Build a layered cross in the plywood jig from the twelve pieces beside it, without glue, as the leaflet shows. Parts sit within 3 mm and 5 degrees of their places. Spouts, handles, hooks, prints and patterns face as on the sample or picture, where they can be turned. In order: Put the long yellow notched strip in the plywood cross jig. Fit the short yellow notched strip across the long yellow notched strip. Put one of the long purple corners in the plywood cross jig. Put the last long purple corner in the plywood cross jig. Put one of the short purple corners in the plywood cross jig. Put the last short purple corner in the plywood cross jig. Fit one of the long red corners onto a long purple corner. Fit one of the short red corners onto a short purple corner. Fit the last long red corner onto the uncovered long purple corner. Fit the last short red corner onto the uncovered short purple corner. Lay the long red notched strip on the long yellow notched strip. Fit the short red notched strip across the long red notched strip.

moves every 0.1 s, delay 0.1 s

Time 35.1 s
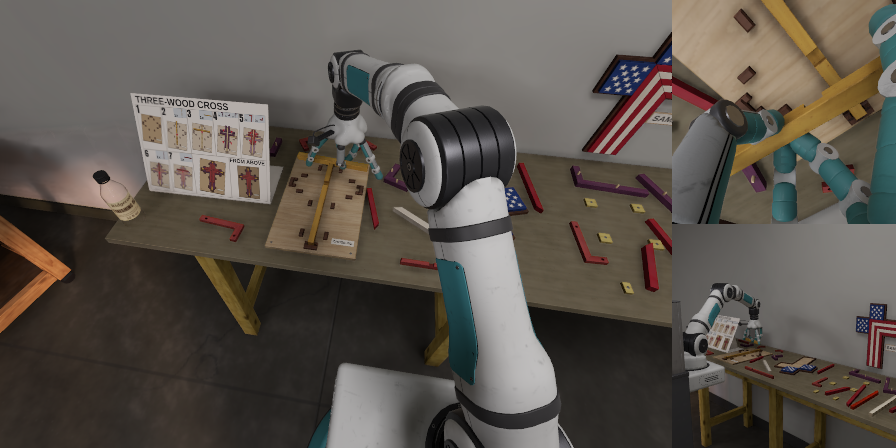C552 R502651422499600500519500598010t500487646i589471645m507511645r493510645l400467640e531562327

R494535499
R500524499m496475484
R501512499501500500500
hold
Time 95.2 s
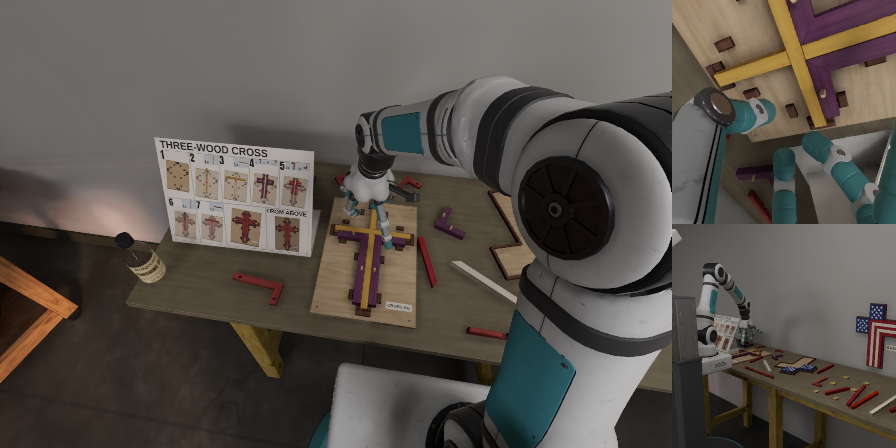C552 R516646390495597525402500481031t500476646i613463629m513519647r486519647l387463629e543533291

R494493553521478496500
R488495551518476493500
R480497545511474491500
R472499536503473489500
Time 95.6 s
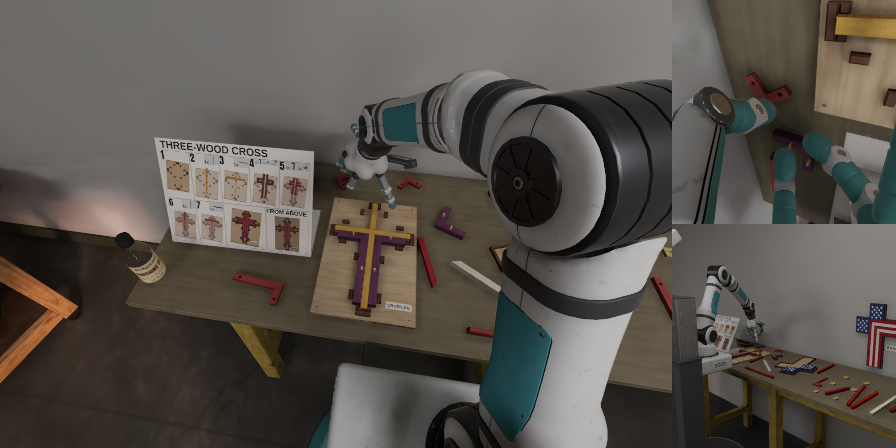C552 R512644413489588546415515450032t500476646i613463629m514519647r486519647l387463629e541538301

R466500524495475488500
R462502513488476488500
R461503504484477488500
R460506499482478489500
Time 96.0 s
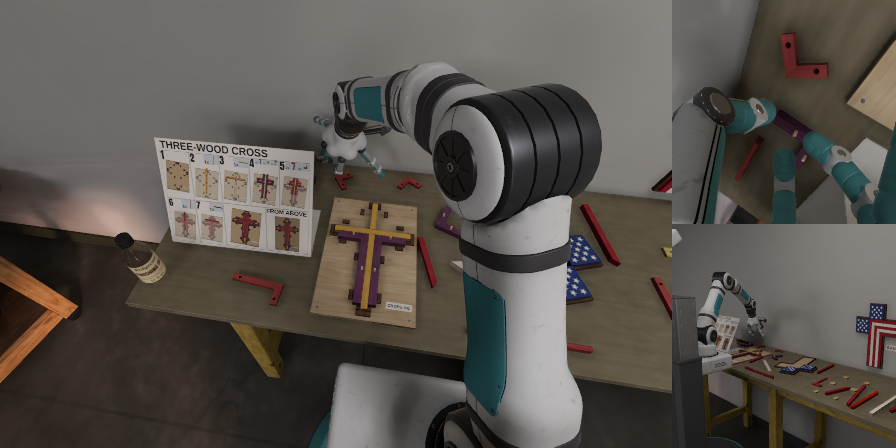C552 R497644422490594532443520420032t500476646i613463629m514519647r486519647l387463629e532549314

R457509494482479491500
R456513491483479492500
R464521490488483494500
R474531491493487497500
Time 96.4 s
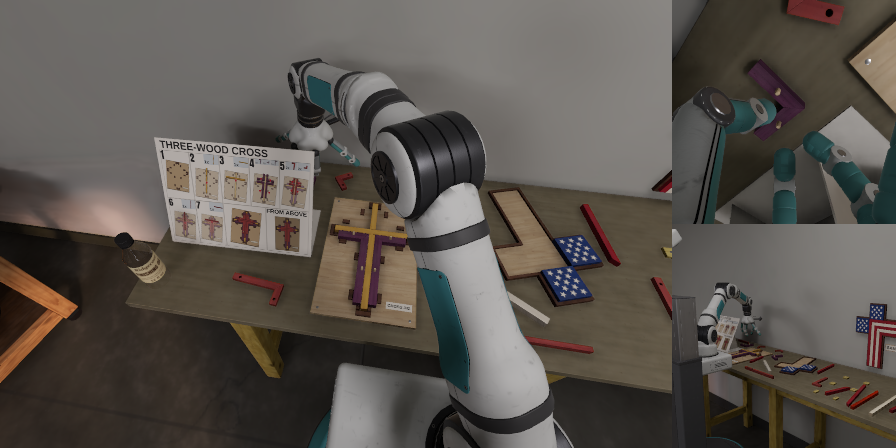C552 R479650419498600504474504404032t500476646i613463629m514519647r486519647l387463629e520566326

R487530494497493499500
R496523497
R500511499
R501503499
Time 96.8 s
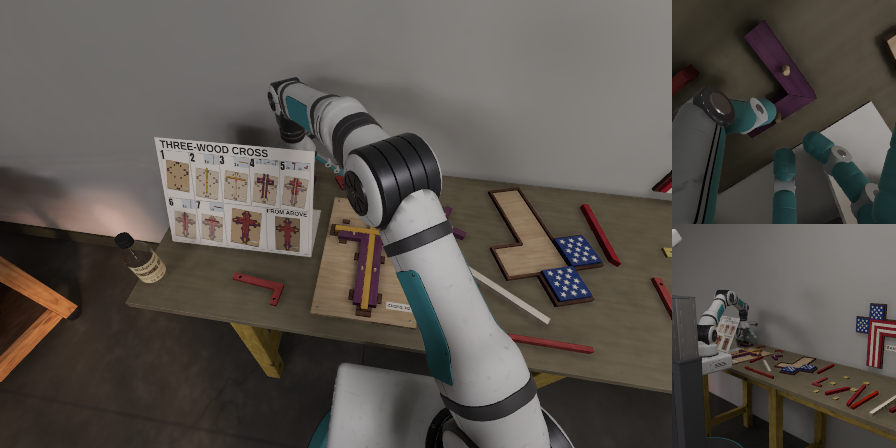C552 R474662417500600500482500402032t500476646i613463629m514519647r486519647l387463629e518572328

hold
hold
R501504499
R501510499
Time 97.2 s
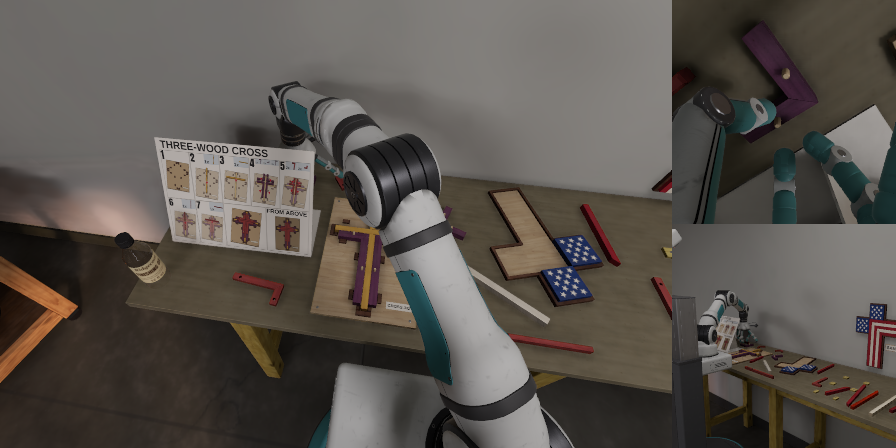C552 R473663417500600500482500402032t500476646i613463629m514519647r486519647l387463629e517572329

R501512499
R500509499
R500506499
R501504499
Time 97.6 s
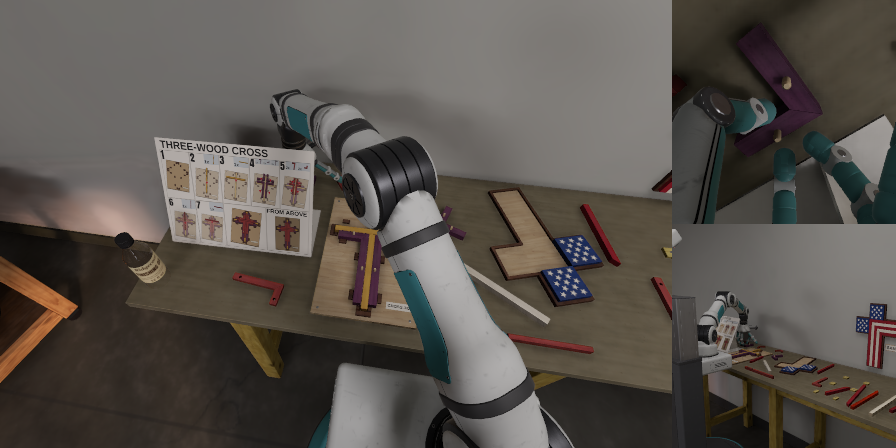C552 R473667417500600500482500402032t500476646i613463629m514519647r486519647l387463629e517574329

hold
hold
Rt500501500m499498500r501498500
Rt500505500m497496500r503496500
Rr503496500
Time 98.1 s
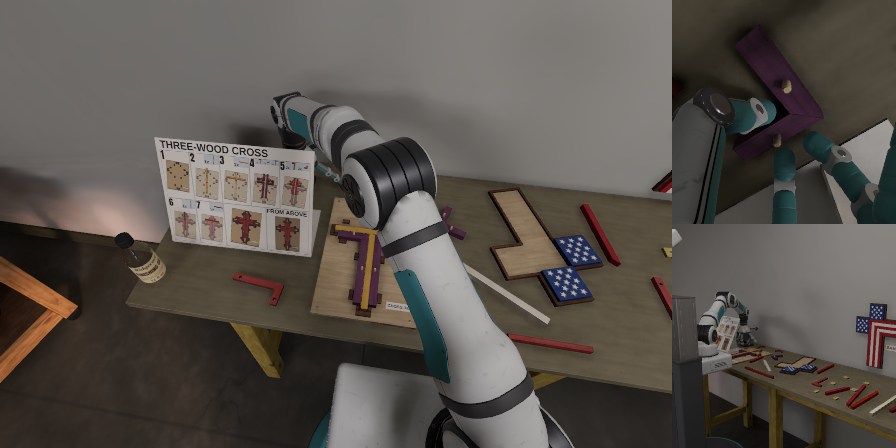C552 R473668417500600500482500402030t500477646i613463629m513519647r487519647l387463629e517574330

Rt500505500m497496500r503495500
Rt500505500m497496500r503495500
Rt500505500m497496500r503495500
Rt500505500m497495500r503495500
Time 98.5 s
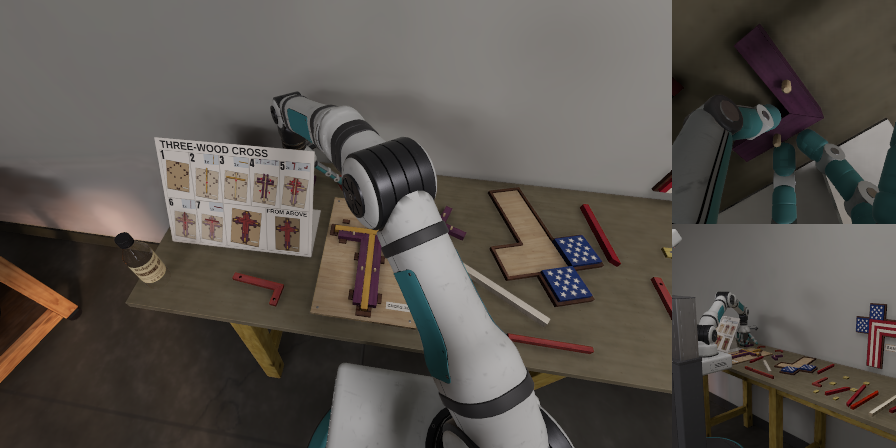C552 R473668417500600500482500402018t500484647i613463629m510514647r490514647l387463629e517574330

Rt500499500m497495500r500499500
Rt500504498m498497498r503496497
Rt500506496i497501503m498496496r504495496l502501502
Rt500507497i495502505m498496497r504495497l504501503
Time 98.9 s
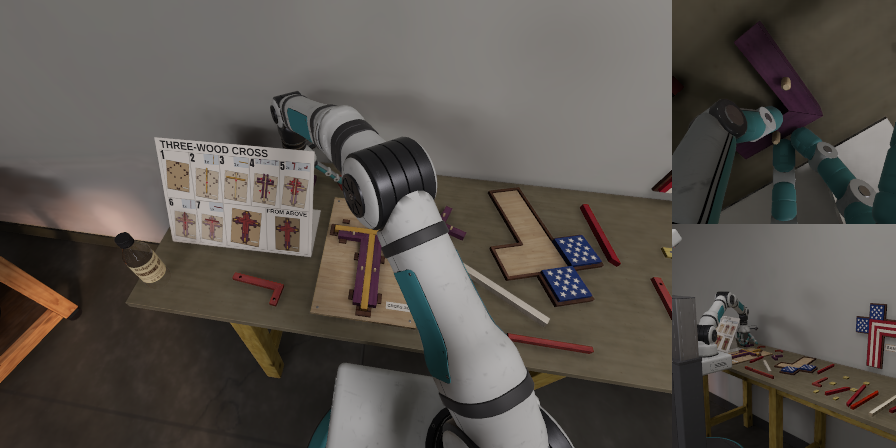C552 R473668417500600500482500402011t500486646i613463629m507511647r492511646l387463629e517574330

Rt500505498i495502505m498496498r503495498l504501504
Rm497496497r503495497l505501504
Rt500506497m497495497r504494497l506502505
Rt500507496i498501502m496494496r504494496
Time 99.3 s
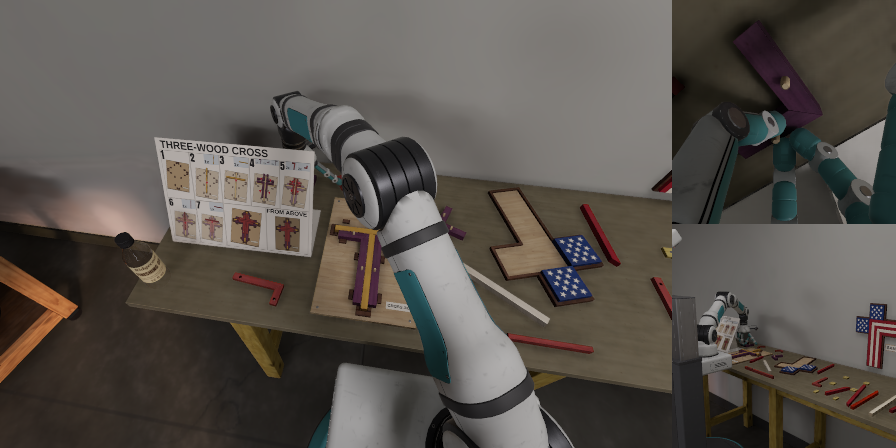C552 R473668417500600500482500402009t500488646i608465634m507510646r493510646l392465634e517574330

Rt500508496i498501502r505493496l505502504
R500499499t500509495i497501502m495493495r505492495l505502503
R500496499
R501489499t500510494i498500501m494492495r506491494l505501503
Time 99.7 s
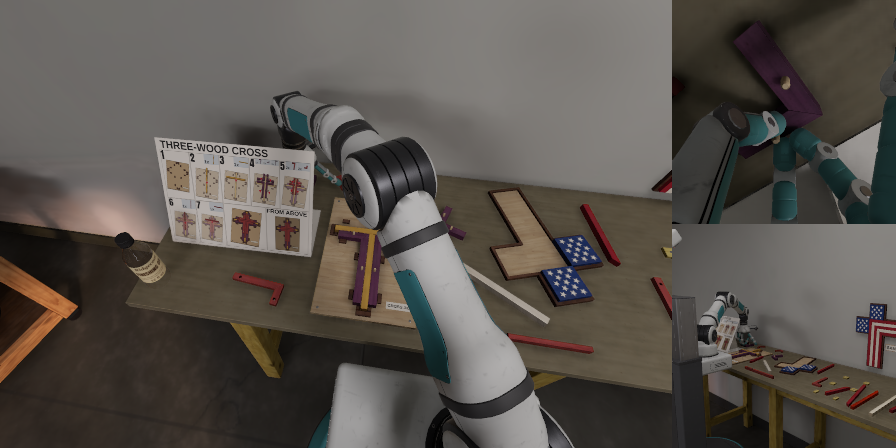C552 R473668417500600500482500402009t500488646i603467637m507510646r493510646l399467639e517574330

R503480499t500511493m494491494r506490493l506502504
R510467499501502501500t500512493i501499499r507490493l506502504
R520459499502506501500t500513492m494490493r507489492l506502503
R537463500505512503500i502500499
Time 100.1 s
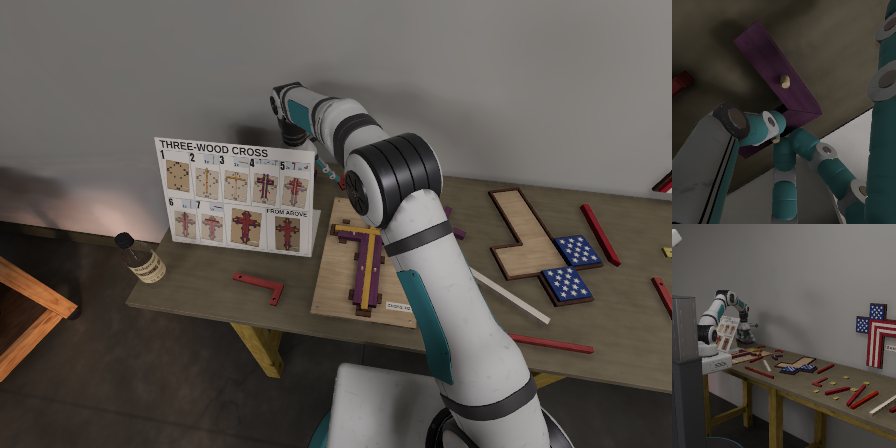C552 R476658417499600501479501402008t500488646i598468641m507510646r494510646l405469642e521567326

R552474500509517505500i502500499l504501502
R561482499513520506500
R562487497515521507500
R561490495516522508500
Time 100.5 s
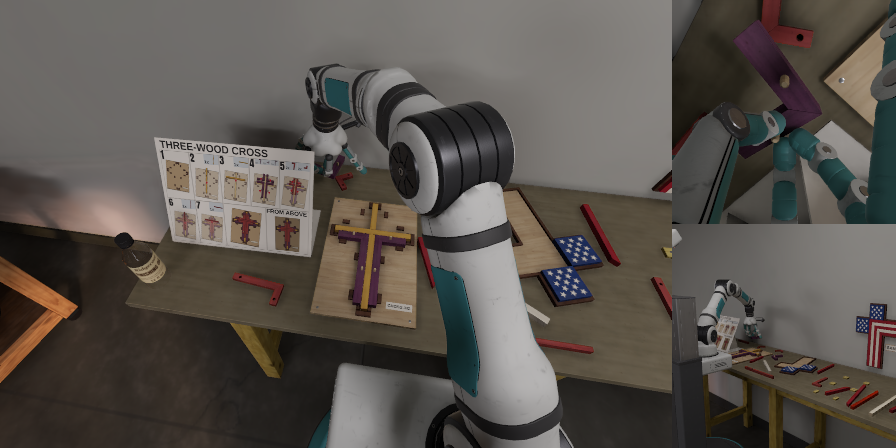C552 R498648418494598517455512412008t500488646i600468640m507510646r494510646l409471645e534548314

R561491492515524508500
R558492488512527508500
R551493484507529509500
R539496479499529509500
